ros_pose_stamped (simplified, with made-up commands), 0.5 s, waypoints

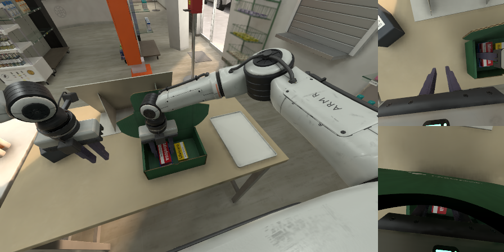R 481 -11 835, 0 0 -100, -1 -100 0, 57. L 461 200 937, 11 0 -99, -1 -100 0, 30. Base. Head -17 48. Camera 145 -23 1359, 64 -19 -74, -29 -96 0
right_pose: {position: {x: 0.4810, y: -0.0110, z: 0.8353}, orientation: {x: -1.000, y: 0.003, z: -0.002, w: 0.002}}
right_gripper: {position: 0.0566}
left_pose: {position: {x: 0.4605, y: 0.2003, z: 0.9372}, orientation: {x: 0.999, y: -0.003, z: 0.054, w: 0.001}}
left_gripper: {position: 0.0295}
base: {forward: 0.0000, left: 0.0000, turn_left: 0.000}
head: {pan: -0.295, tilt: 0.838}

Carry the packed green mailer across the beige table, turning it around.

right_pose: {position: {x: 0.4811, y: -0.0133, z: 0.8884}, orientation: {x: -1.000, y: 0.001, z: -0.001, w: -0.001}}
left_pose: {position: {x: 0.4607, y: 0.1996, z: 0.9367}, orientation: {x: 0.999, y: -0.004, z: 0.051, w: -0.001}}
base: {forward: -0.0004, left: 0.0000, turn_left: 0.000}
head: {pan: -0.293, tilt: 0.836}
